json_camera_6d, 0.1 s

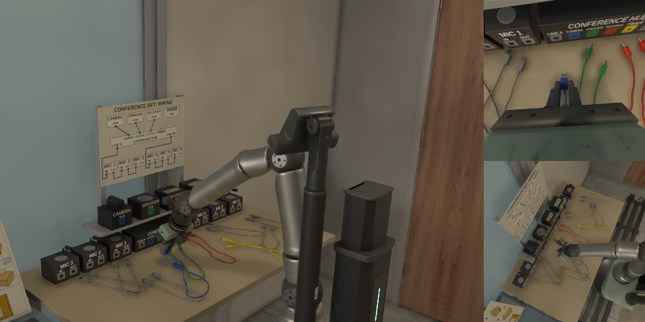R -248 289 1694, -40 72 56, 67 -19 72, 14. Base. Camera 806, 4 -96 -28
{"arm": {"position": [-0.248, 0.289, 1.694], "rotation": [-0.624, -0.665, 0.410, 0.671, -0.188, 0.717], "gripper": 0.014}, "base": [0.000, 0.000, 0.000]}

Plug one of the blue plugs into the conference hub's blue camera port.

{"arm": {"position": [-0.265, 0.276, 1.737], "rotation": [-0.632, -0.665, 0.397, 0.658, -0.192, 0.728], "gripper": 0.000}, "base": [0.000, 0.000, 0.000]}
